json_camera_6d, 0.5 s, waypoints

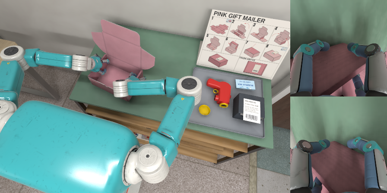R -35 -80 1002, 33 -21 92, -83 41 39, 46, tips 0 -30 123, 29 0 123, 0 29 123, -30 0 123. L -240 -181 1048, 27 -13 95, -35 -94 -3, 48, tips 0 30 123, 31 0 123, 0 -31 123, -31 0 124. Base. Camera 1723, -2 -44 -90
{"right": {"position": [-0.035, -0.080, 1.002], "rotation": [0.458, 0.888, 0.038, -0.826, 0.410, 0.387], "gripper": 0.046, "thumb": [0.000, -0.030, 0.123], "index": [0.029, 0.000, 0.123], "middle": [0.000, 0.029, 0.123], "ring": [-0.030, 0.000, 0.123]}, "left": {"position": [-0.240, -0.181, 1.048], "rotation": [-0.896, 0.329, 0.297, -0.353, -0.935, -0.029], "gripper": 0.048, "thumb": [0.000, 0.030, 0.123], "index": [0.031, 0.000, 0.123], "middle": [0.000, -0.031, 0.123], "ring": [-0.031, 0.000, 0.124]}, "base": [0.000, 0.000, 0.000]}

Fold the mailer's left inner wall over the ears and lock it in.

{"right": {"position": [-0.031, -0.074, 1.014], "rotation": [0.472, 0.880, 0.054, -0.807, 0.407, 0.427], "gripper": 0.046, "thumb": [0.000, -0.030, 0.123], "index": [0.030, 0.000, 0.123], "middle": [0.000, 0.030, 0.123], "ring": [-0.030, 0.000, 0.123]}, "left": {"position": [-0.247, -0.189, 1.051], "rotation": [-0.906, 0.284, 0.313, -0.343, -0.927, -0.150], "gripper": 0.047, "thumb": [0.000, 0.030, 0.124], "index": [0.030, 0.000, 0.124], "middle": [0.000, -0.030, 0.123], "ring": [-0.031, 0.000, 0.124]}, "base": [0.000, 0.000, 0.000]}
